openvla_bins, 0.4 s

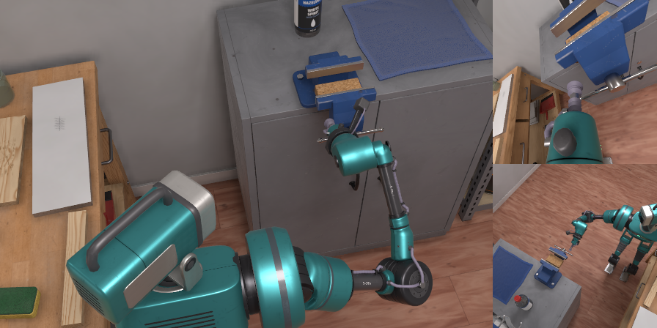R 193 -95 1374, -13 -44 89, 97 11 20, 40. Camera 2069, -6 -59 -80

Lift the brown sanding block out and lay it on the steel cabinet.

127 103 108 83 139 124 255
